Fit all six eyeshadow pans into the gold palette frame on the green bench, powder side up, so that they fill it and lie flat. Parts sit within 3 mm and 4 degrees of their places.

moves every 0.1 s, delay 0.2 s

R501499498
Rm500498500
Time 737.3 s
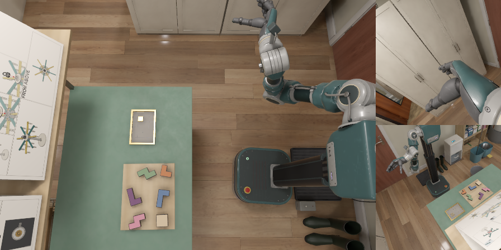C576 R549676395435529570572494569096t515488623i521606624m504606625r487607622l472604602e592741347

Ri498500500m500481499r500489501l500498501
Ri496500500m500456485r500458494l502476507
Ri495500500m502445462r502437467l506446496
Rm502459456r503450448l507439468
Ri498500500m502483469r502477457l505462455
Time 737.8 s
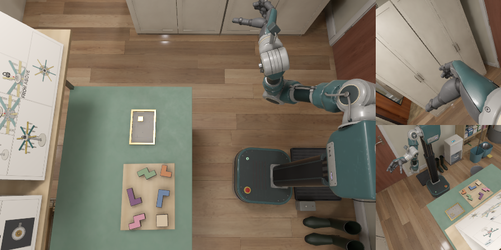C576 R549676395435529570572494569086t515488623i518605624m504572617r487577620l473589608e592741347

Rl501489465
Rm500499494l500500486
Rm500500496r500500498l500502495
Rm500500497r500500498l500501497 B502500504
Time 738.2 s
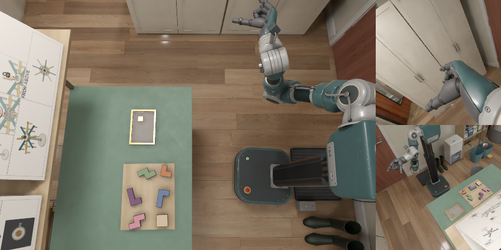C576 R549676394435529570572494569072t515488623i516605624m506544578r490539571l478538564e592741347

Rr500500498 B505500514
Rr500500498 B511499528
Rl501500499 B517499542
B522499554
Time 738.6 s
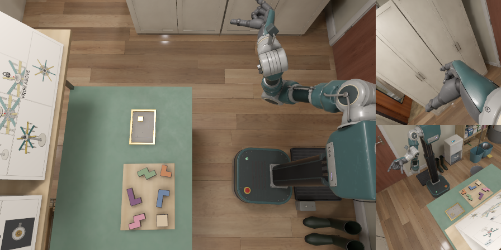C576 R546676393433529569570494571072t515488623i515606624m506544575r490539568l478539560e590741346

Rr500501499 B526500565
B529500572
Rr500501499 B530500577
B531500578
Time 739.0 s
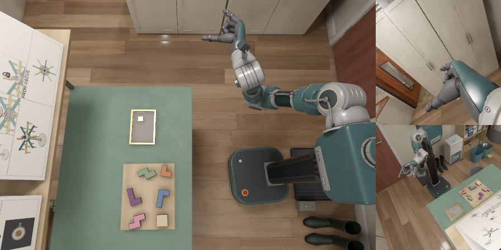C576 R517676377423529557558494581072t515488623i515606624m506544575r490540567l479539560e571741340

B530500577
B529499573
B526499567
B523499559
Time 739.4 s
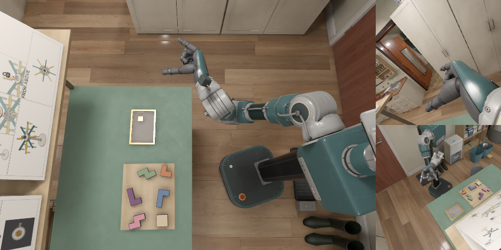C576 R484676348412529539539494592072t515488623i515606624m506544575r490540566l479539560e545741324

B519500547
R503499500 B514500534
B508500520
hold
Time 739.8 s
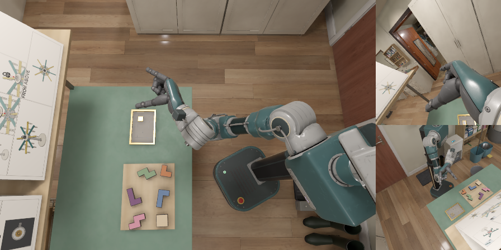C576 R464676323407529524524494597072t515488623i515606624m506544575r490540566l479539560e527741308

hold
hold
hold
hold
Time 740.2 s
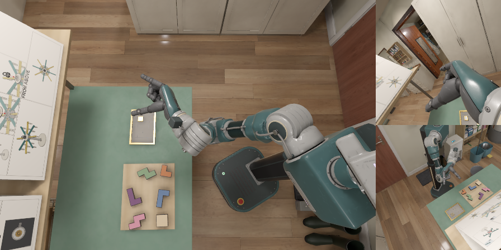C576 R462676320407529522521494597072t515488623i515606624m506544575r490540566l479539560e524741304

hold
hold
hold
hold
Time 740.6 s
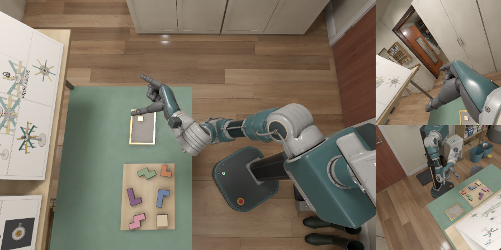C576 R462676320407529522521494597072t515488623i515606624m506544575r490540566l479539560e524741304

R501499500
R500498502502501502500
R499495506504502504500
R497493509507503506500
R495491511510504509500
R493489512512503511500
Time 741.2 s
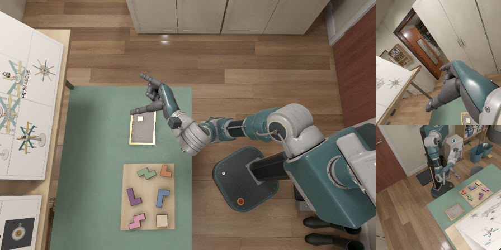C576 R461675321406526524523492597072t515488623i515606624m506544575r490540566l479539560e525742306

R491487511515502513500
R489485509518500514500
R486486504521497515500
R484488498523492514500
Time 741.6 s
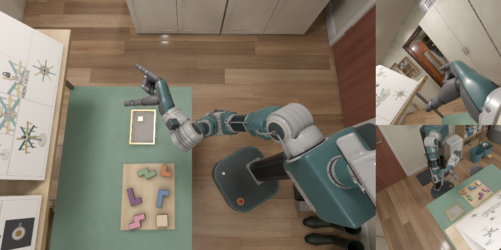C576 R458670326405507531529479593072t515488623i515606624m506544575r490540566l479539560e530743315

R482492491525488513500
R480498484526483510500
R477508476527478506500e525484543
R476519471527474500500e524480542
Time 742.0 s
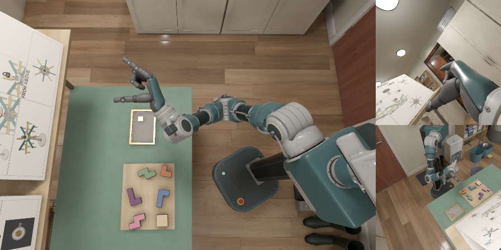C576 R450664326404480520527456586072t515488623i515606624m506544575r490540566l479539560e539741331

R477533468525471494500
R479546469523469488500
R483560472522469482500
R488570478520470476500
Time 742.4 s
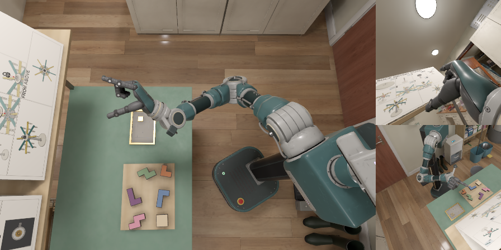C576 R440671313405479477500427568072t515488623i515606624m506544575r490540566l479539560e548733348

R495578486517473470500
R502582495515478467500e507464527
R508582504514482465500e503463524
R514578512513487464500
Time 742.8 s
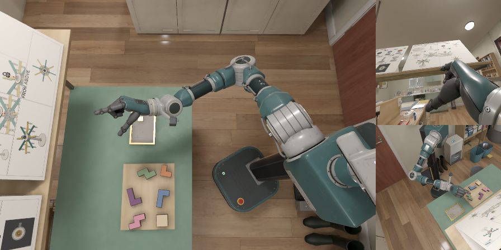C576 R434701302423519439451420536072t515488623i515606624m506544575r490540566l479539560e554720361

R518572519513491464500
R521564522512495466500e496473511
R521554524511498470500e495478508
R521545525510500474500
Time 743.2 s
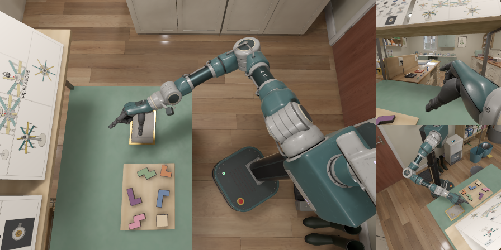C576 R440736306458562434413451510072t515488623i515606624m506544575r490540566l479539560e555705370

R520536523508501477500
R516527519507502482500
R512518514506502487500
R509510509504501492500
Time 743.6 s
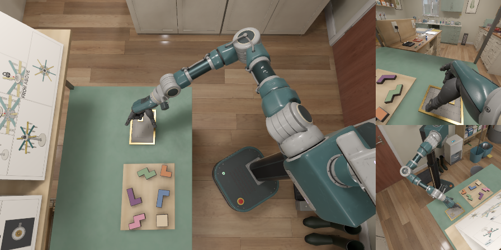C576 R449757317487581443401487504072t515488623i515606624m506544575r490540566l479539560e553697373

R505504503
hold
hold
R501499499
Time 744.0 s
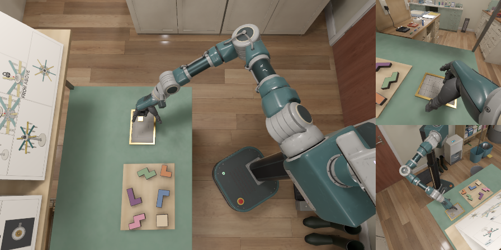C576 R453762322497585447400500506072t515488623i515606624m506544575r490540566l479539560e552694374

Rt500501500i500499500
R502500496t500506502i500494502
R503500491t500511501i500489501e500506498
R504502479t500515501i500485501e499511496
R507505466500501500500i500488500e496515494
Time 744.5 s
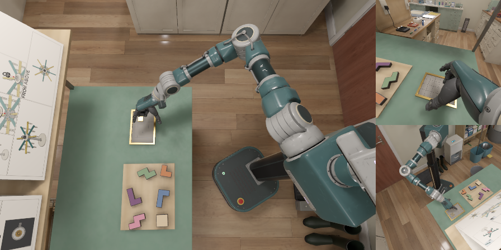C576 R453763321497585447400500506067t515491624i515602625m506544575r490540566l479539560e552694373

R509508455t500510500i500489500
R510509448500501500500t500512500i500489500
R510509445500501500500t500504500i500498500r500500499
R510509445t500499500i499500500
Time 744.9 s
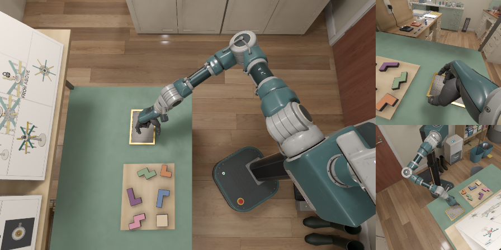C576 R455765307497585448400500507043t515507625i515585626m506544575r490540566l479539560e551700371

R510509446501501500500t500502500i500497500
R510509446t500503500
R510509446500501501500i500496500
R510508445t500504500
